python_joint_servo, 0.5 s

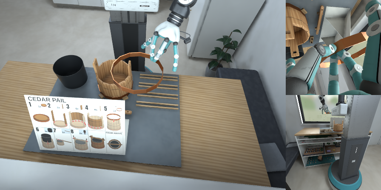R joints -33 26 101 -47 52 105, 626 192 1190, 44 -40 -80, 59 -54 60, 0, tips 0 -3 145, 89 -29 145, 6 9 148, -4 8 150, -100 -33 140. Torso joints 841. Base. Camera 1164 150 1704, -56 -1 -83, -3 100 2
arm.servo_j([-0.572, 0.462, 1.759, -0.818, 0.916, 1.832])
arm.gripper.move(0.000)
arm.move_thumb(0.000, -0.003, 0.145)
arm.move_index(0.089, -0.029, 0.145)
arm.move_middle(0.006, 0.009, 0.148)
arm.move_ring(-0.004, 0.008, 0.150)
arm.move_little(-0.100, -0.033, 0.140)
torso.move(0.841)
base.move(0.000, 0.000, 0.000)

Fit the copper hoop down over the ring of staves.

arm.servo_j([-0.545, 0.178, 2.182, -0.925, 0.818, 1.955])
arm.gripper.move(0.030)
arm.move_thumb(0.002, 0.020, 0.128)
arm.move_middle(-0.011, -0.015, 0.126)
arm.move_ring(0.018, -0.026, 0.117)
arm.move_little(-0.099, -0.032, 0.141)
